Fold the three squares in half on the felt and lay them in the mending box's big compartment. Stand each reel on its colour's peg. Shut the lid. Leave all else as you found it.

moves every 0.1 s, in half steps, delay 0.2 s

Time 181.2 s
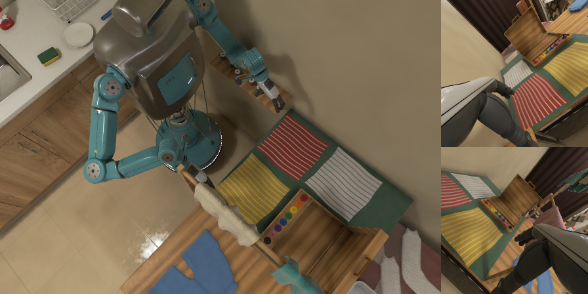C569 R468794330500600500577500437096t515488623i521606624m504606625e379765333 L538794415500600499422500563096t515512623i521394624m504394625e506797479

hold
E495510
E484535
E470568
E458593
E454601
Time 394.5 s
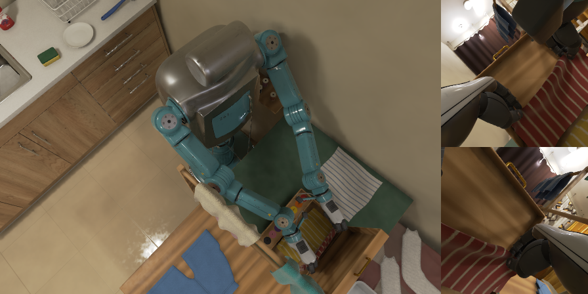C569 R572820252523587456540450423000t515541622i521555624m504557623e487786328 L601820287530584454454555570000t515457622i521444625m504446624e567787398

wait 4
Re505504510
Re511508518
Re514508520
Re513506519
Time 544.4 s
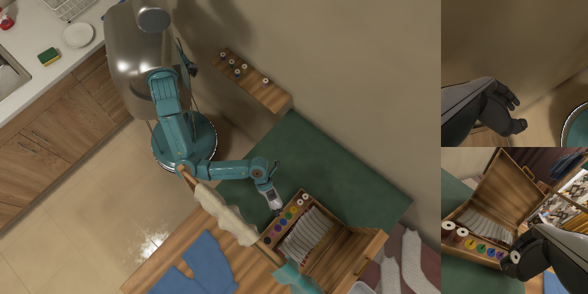C569 R541821303505599487538486408020t516528624i521564625m504563625e457790344 L432927536480594473445466424030t515476624i521431625m504431625e398810552

R498502485
hold
hold
R496506476498502499500
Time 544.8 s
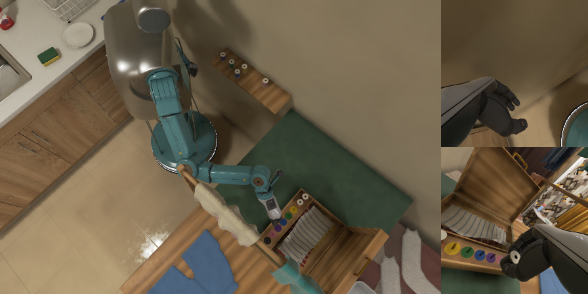C569 R540822299505599487535486407020t516528624i521564625m504563625e458789344 L432927536480594473445466424030t515476624i521431625m504431625e398810552

R493512450500504500500
R491514440500504500500
R490514444500504500500
R489518447500506500500e505484491
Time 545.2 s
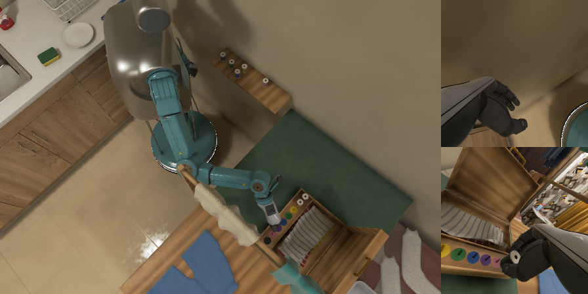C569 R539824291504599487533486406020t516528624i521564625m504563625e459788343 L432927536480594473445466424030t515476624i521431625m504431625e398810552

R489518449
R488518451498504499500
R489518456498504499500
R493512473
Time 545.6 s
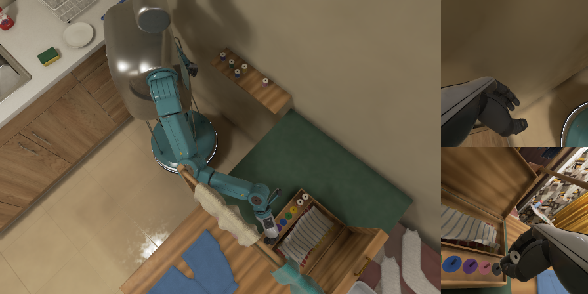C569 R536828280504599487529486405020t516528624i521564625m504563625e461785341 L432927536480594473445466424030t515476624i521431625m504431625e398810552

R496504491500502500500
hold
hold
R502508501
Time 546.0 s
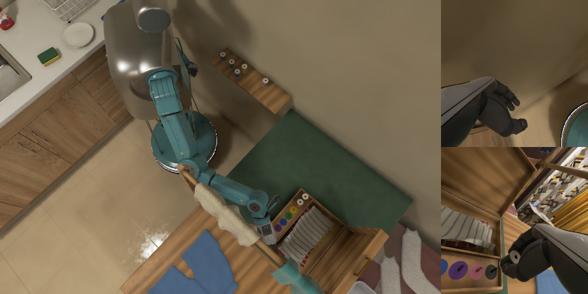C569 R535829276504599487528486405020t516528624i521564625m504563625e462784341 L432927536480594473445466424030t515476624i521431625m504431625e398810552

R502516501
R501518502
R499518502
R500516500
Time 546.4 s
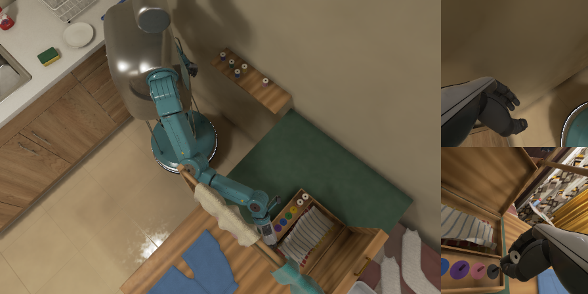C569 R536832277504599487528486405020t516528624i521564625m504563625e462785342 L432927536480594473445466424030t515476624i521431625m504431625e398810552

R500516500
R500516500
R500514500
R500514500
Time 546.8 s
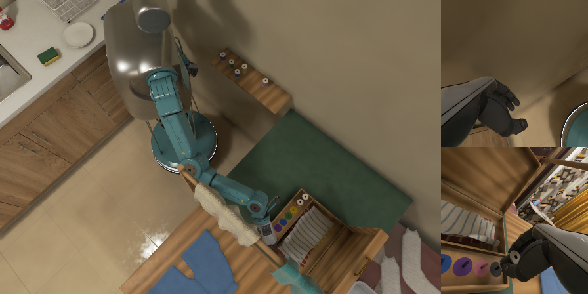C569 R535835276504599487528486405020t516528624i521564625m504563625e463785343 L432927536480594473445466424030t515476624i521431625m504431625e398810552

R500514500
R500512500
R500510500
R500506500
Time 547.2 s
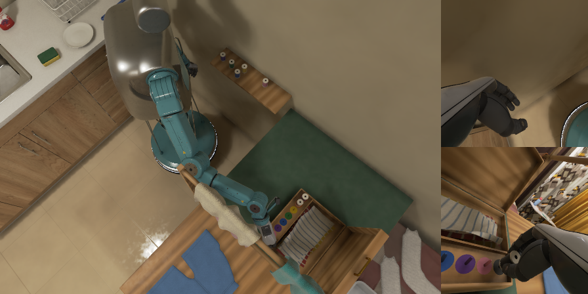C569 R536838277504599487528486405020t516528624i521564625m504563625e464786343 L432927536480594473445466424030t515476624i521431625m504431625e398810552

hold
hold
R500506500
R500512500
R500516500
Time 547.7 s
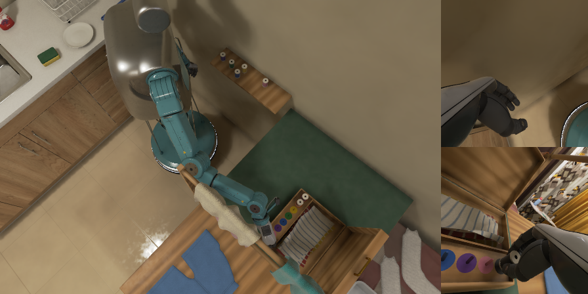C569 R536839276504599486528486405020t516528624i521564625m504563625e464786344 L432927536480594473445466424030t515476624i521431625m504431625e398810552

R500514500
R500510500
hold
hold
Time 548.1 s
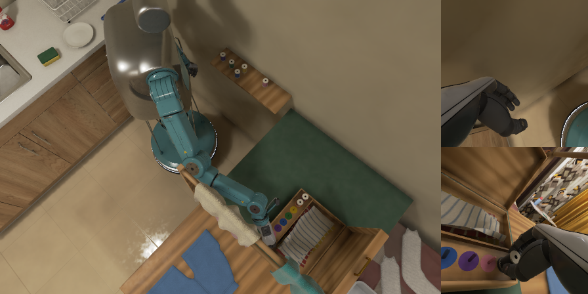C569 R536842276504599487528486405020t516528624i521564625m504563625e465787344 L432927536480594473445466424030t515476624i521431625m504431625e398810552

Rt500506498i499497499m500497499
Rt500502500i500499500m500499500
Rt500499500i500501500m500501500
Rt500499500i500501500m500501500
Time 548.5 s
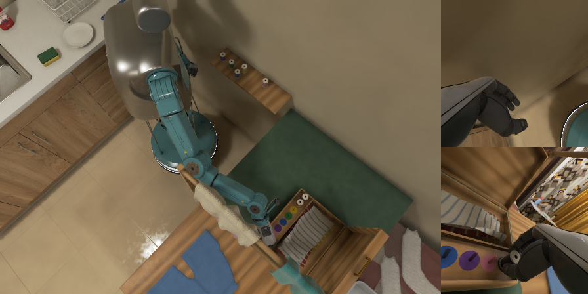C569 R536842276504599487528486405021t516528624i521564625m504563625e465787344 L432927536480594473445466424030t515476624i521431625m504431625e398810552

Rt500498500i500502500m500502500
Rt500498500i500503500m500503500
Rt500494500i500506500m500507500
Rm500507500
